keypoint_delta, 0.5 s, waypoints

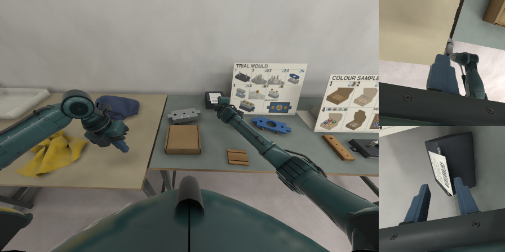R 174 437 614, 1 34 94, 1 94 -34, 38. L -240 397 266, 21 98 0, 98 -21 0, 0. Base. Head 0 46. Camera 537, 0 72 70, 100 0 0

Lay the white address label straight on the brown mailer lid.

R496509528499499500499499500 L500500500 B500500500
